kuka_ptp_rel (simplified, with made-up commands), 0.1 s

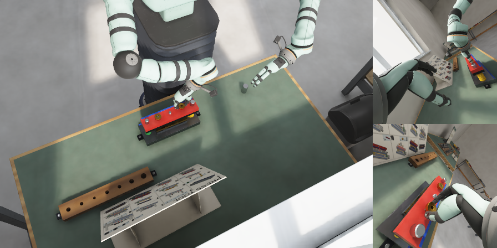R joints 69 34 -90 100 120 -138 -134, 376 -157 135, -1 0 -100, 0 -100 0, 12, tips 13 21 104, 13 55 105, 6 37 53. L joints 44 61 -54 97 144 -42 -48, 456 126 253, 0 -53 -85, -37 79 -49, 69, tips 13 2 105, 20 -80 105, 5 -81 105. Torso joints 426. Base. Camera 929 -455 1229, -38 23 -89, 44 90 4

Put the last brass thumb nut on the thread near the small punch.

R: PTP_REL {A1 -0.17, A2 -0.13, A3 0.02, A4 -0.20, A5 -0.23, A6 0.06, A7 -0.11}
R: GRIP(0.0)
L: GRIP(69.3)
